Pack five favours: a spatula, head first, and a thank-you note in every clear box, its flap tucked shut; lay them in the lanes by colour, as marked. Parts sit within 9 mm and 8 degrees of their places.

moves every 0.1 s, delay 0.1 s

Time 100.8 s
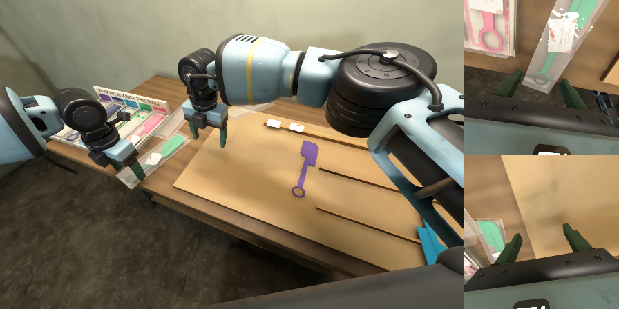C549 R489597345500600500593500464083e554533304 L432607322500600500592500460078e385535263 E492549

hold
hold
hold
hold
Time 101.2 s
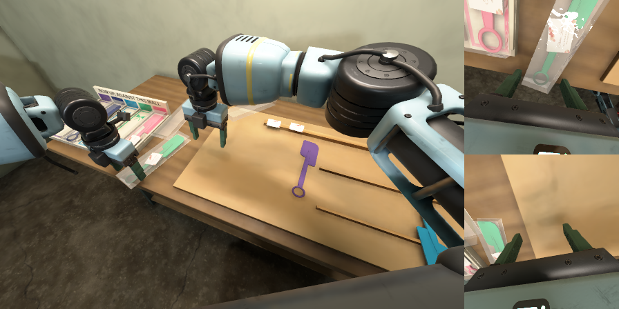C549 R489597345500600500593500464083e554533304 L432607322500600500592500460078e385535263 E492549

hold
hold
hold
hold
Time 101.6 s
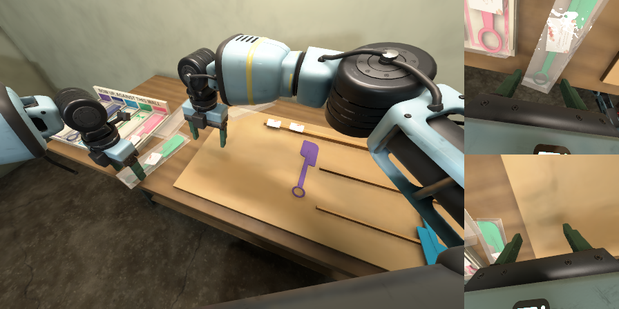C549 R489597345500600500593500464083e554533304 L433607322500600500592500460078e385535263 E492549

hold
hold
hold
hold
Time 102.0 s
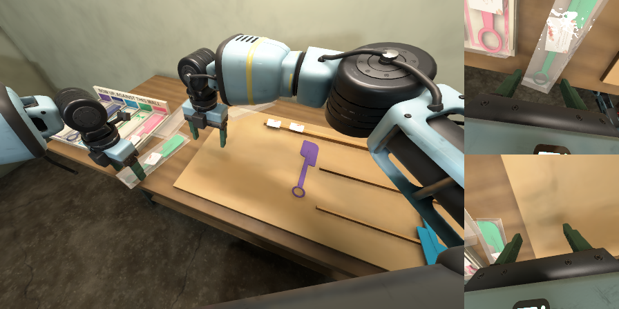C549 R489597345500600500593500464083e554533304 L433607322500600500592500460078e385535263 E492549

hold
hold
hold
hold
